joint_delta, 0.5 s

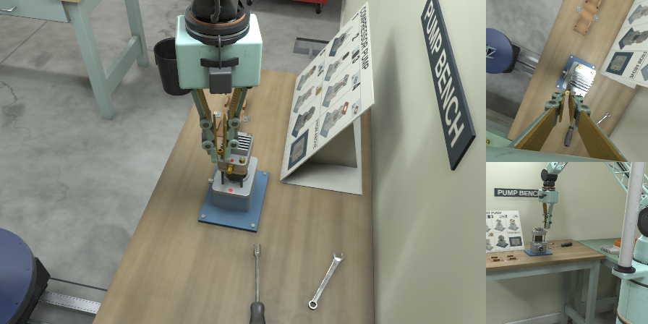R joints -8 45 87 -1 49 82, 892 122 203, 0 -1 -100, 96 30 -1, 9. Torso joints 164. Base. Camera 1027 -374 725, -12 67 -74, 98 20 2

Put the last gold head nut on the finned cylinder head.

R500501500507494495498 B500500500
